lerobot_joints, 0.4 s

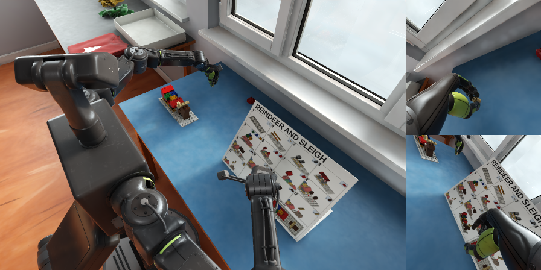R joints 81 82 -81 134 76 -56 21, 381 -243 145, 1 -1 -100, 82 57 0, 22, tips 15 21 124, 15 72 125, 6 43 74, -10 40 66, -21 39 60. L joints 88 40 -108 54 71 -46 52, 677 396 57, 0 -1 -100, -91 -41 0, 7, tips 15 -36 124, 24 -58 126, 7 -58 125, -10 -41 57, -22 -41 52. Torso joints 328. Base. Camera 32 -482 875, 36 55 -75, 82 -57 -2
{"right_j1.pos": 80.9, "right_j2.pos": 81.9, "right_j3.pos": -81.4, "right_j4.pos": 133.8, "right_j5.pos": 75.7, "right_j6.pos": -55.6, "right_j7.pos": 21.1, "right_grip.pos": 23, "right_thumb_x.pos": 15.2, "right_thumb_y.pos": 20.9, "right_thumb_z.pos": 124.4, "right_index_x.pos": 15.0, "right_index_y.pos": 72.5, "right_index_z.pos": 125.3, "right_middle_x.pos": 6.5, "right_middle_y.pos": 43.1, "right_middle_z.pos": 74.2, "right_ring_x.pos": -9.8, "right_ring_y.pos": 40.2, "right_ring_z.pos": 65.9, "right_little_x.pos": -21.5, "right_little_y.pos": 39.3, "right_little_z.pos": 59.7, "left_j1.pos": 88.3, "left_j2.pos": 40.3, "left_j3.pos": -108.2, "left_j4.pos": 54.1, "left_j5.pos": 71.4, "left_j6.pos": -46.3, "left_j7.pos": 51.9, "left_grip.pos": 7, "left_thumb_x.pos": 15.1, "left_thumb_y.pos": -36.1, "left_thumb_z.pos": 124.1, "left_index_x.pos": 23.8, "left_index_y.pos": -58.0, "left_index_z.pos": 125.8, "left_middle_x.pos": 6.7, "left_middle_y.pos": -58.4, "left_middle_z.pos": 125.1, "left_ring_x.pos": -10.0, "left_ring_y.pos": -40.8, "left_ring_z.pos": 57.2, "left_little_x.pos": -21.8, "left_little_y.pos": -41.1, "left_little_z.pos": 52.3, "t1.pos": 328.1, "forward.pos": 0.0, "left.pos": 0.0, "turn_left.pos": 0.0}

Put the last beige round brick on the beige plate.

{"right_j1.pos": 81.2, "right_j2.pos": 81.9, "right_j3.pos": -81.2, "right_j4.pos": 133.9, "right_j5.pos": 76.0, "right_j6.pos": -55.9, "right_j7.pos": 21.1, "right_grip.pos": 23, "right_thumb_x.pos": 15.3, "right_thumb_y.pos": 21.6, "right_thumb_z.pos": 124.4, "right_index_x.pos": 14.9, "right_index_y.pos": 71.8, "right_index_z.pos": 125.3, "right_middle_x.pos": 5.7, "right_middle_y.pos": 43.3, "right_middle_z.pos": 74.1, "right_ring_x.pos": -9.9, "right_ring_y.pos": 40.2, "right_ring_z.pos": 65.7, "right_little_x.pos": -20.9, "right_little_y.pos": 39.5, "right_little_z.pos": 59.0, "left_j1.pos": 93.7, "left_j2.pos": 46.4, "left_j3.pos": -111.7, "left_j4.pos": 67.4, "left_j5.pos": 68.6, "left_j6.pos": -47.9, "left_j7.pos": 57.0, "left_grip.pos": 0, "left_thumb_x.pos": 16.8, "left_thumb_y.pos": -52.5, "left_thumb_z.pos": 118.0, "left_index_x.pos": 21.8, "left_index_y.pos": -49.0, "left_index_z.pos": 121.8, "left_middle_x.pos": 6.2, "left_middle_y.pos": -50.5, "left_middle_z.pos": 121.4, "left_ring_x.pos": -9.9, "left_ring_y.pos": -43.5, "left_ring_z.pos": 55.6, "left_little_x.pos": -21.8, "left_little_y.pos": -42.0, "left_little_z.pos": 50.5, "t1.pos": 326.1, "forward.pos": 0.1, "left.pos": 0.0, "turn_left.pos": 0.0}
